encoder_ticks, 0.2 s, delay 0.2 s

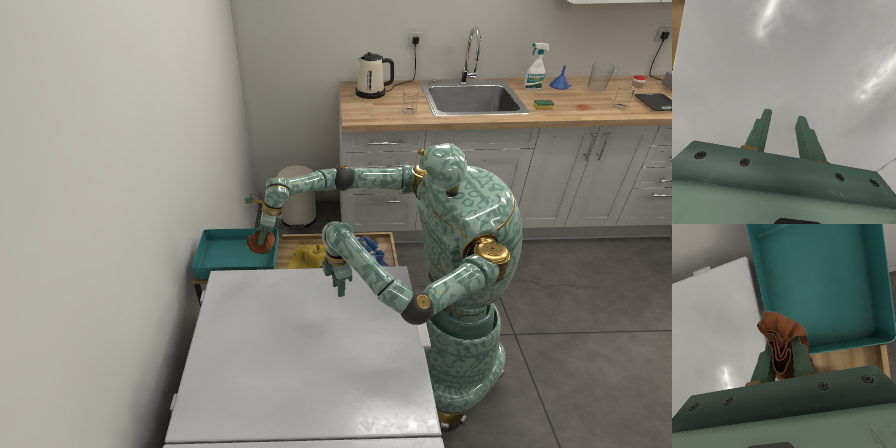R joints 108 18 -73 48 -141 102 11, 763 -199 151, 37 2 -93, -24 -96 -12, 20. L joints 106 26 -62 85 -163 160 172, 572 154 192, 0 -1 -100, -8 100 -1, 35. Torso joints 183. Base. Camera 843 1143 1238, -20 -76 -61, -96 27 -1
3280,2253,1216,2590,440,3203,2179,20,3248,2349,1341,3017,188,3869,4001,35,183,0,0,2048

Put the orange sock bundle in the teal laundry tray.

3281,2253,1215,2592,440,3204,2180,20,3248,2351,1342,3019,189,3869,4001,35,183,11,-29,2061
